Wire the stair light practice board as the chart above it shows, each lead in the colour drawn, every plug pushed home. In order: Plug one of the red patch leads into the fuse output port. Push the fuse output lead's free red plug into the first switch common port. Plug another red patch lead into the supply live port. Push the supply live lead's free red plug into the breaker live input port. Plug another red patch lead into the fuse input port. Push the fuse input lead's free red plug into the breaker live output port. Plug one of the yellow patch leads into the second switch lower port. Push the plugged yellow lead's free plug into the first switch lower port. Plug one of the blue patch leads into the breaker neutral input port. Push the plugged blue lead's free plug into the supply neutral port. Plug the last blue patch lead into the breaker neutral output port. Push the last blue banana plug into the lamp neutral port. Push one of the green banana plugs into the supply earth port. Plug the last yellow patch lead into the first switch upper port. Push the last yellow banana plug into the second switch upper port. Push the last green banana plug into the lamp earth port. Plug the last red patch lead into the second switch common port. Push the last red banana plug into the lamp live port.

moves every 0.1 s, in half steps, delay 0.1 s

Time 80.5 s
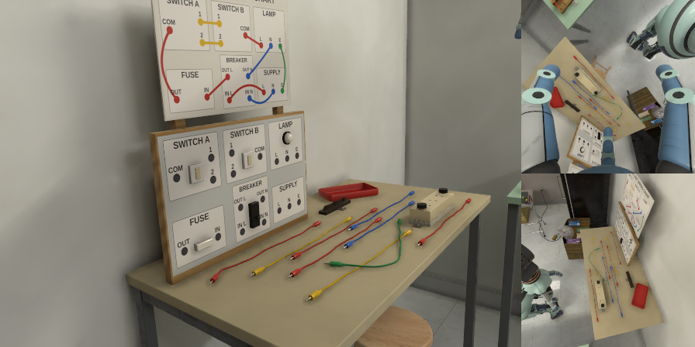C512 R684477522500600499467499406142t500418647i571541647m429541647e706430440

hold
R500504500
R500514500e500514500
R500526500e498530500
R502536498e498542502
R502542498500500500500e498544500
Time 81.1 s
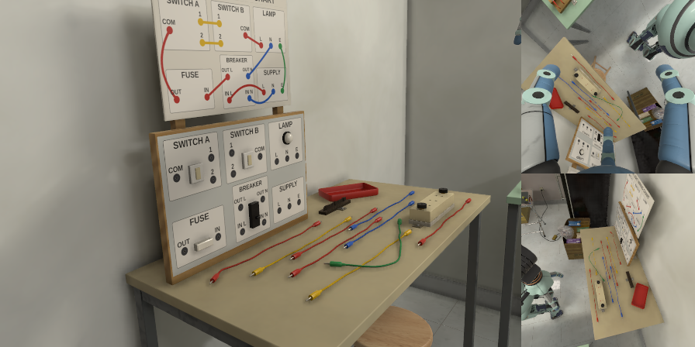C512 R684482522501600499466499406142t500418647i571541647m429541647e706433440

R500552500e498544498
R498546502e498542500
R498540500e498542500
R500538500e498542500
R500538500e498540500
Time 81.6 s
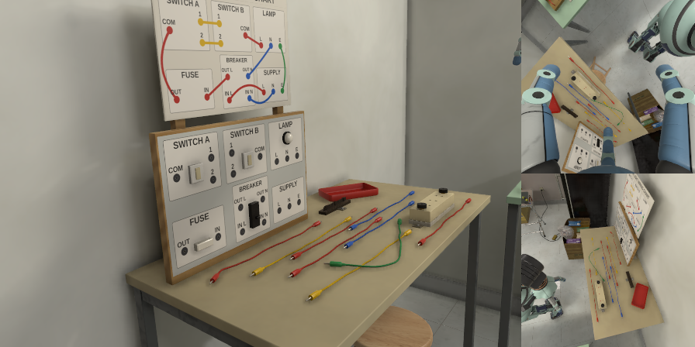C512 R684494522501600499466499406142t500418647i571541647m429541647e705445439

R500542500e498540500
R498542500e496540500
R498542500e496542500
R500544502e496542500
R500544502e494542499
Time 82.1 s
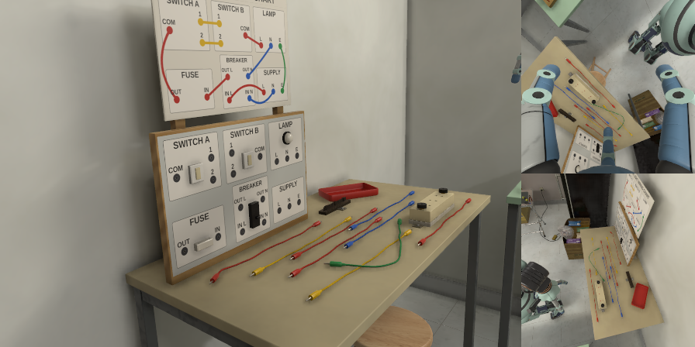C512 R684506522501600499467499406142t500418647i571541647m429541647e704456439

R500542500e494542499
R500538500e492542497
R500540500e492542499
R500540500e492542497
R500536500e490544499
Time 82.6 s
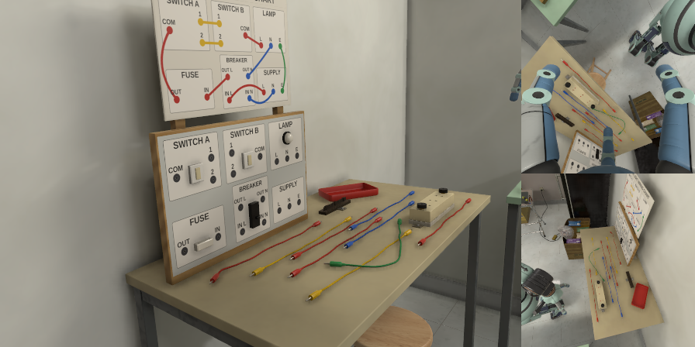C512 R684517522501600499466499406142t500418647i571541647m429541647e703467439

R500522498e490540499
R502506498e496522500
hold
hold
hold
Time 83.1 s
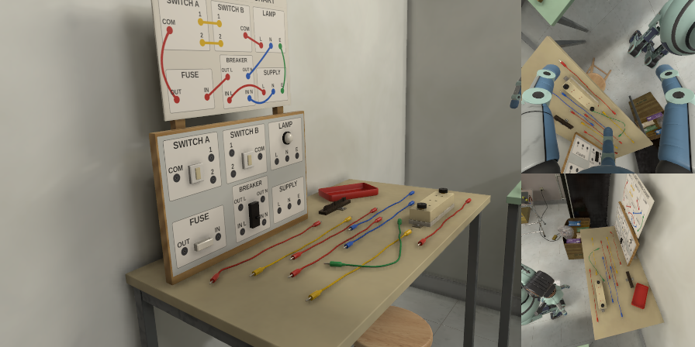C512 R684521522501600499466499406142t500418647i571541647m429541647e701475439

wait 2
B503502498
B508506495
B515511490
B522516485
B529520481
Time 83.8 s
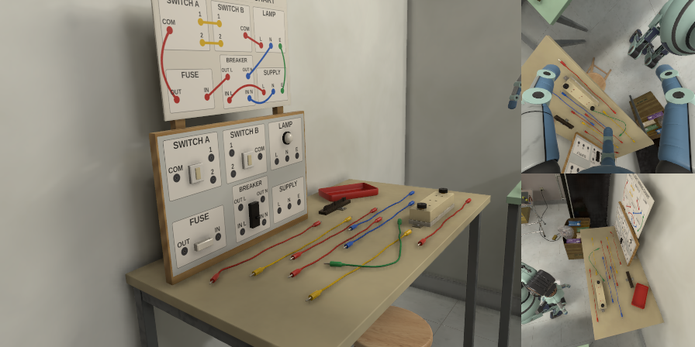C512 R682521521500600499465499406142t500418647i571541647m429541647e697475438

B535524477
B540527474
B543530472
B547532469
B549533467
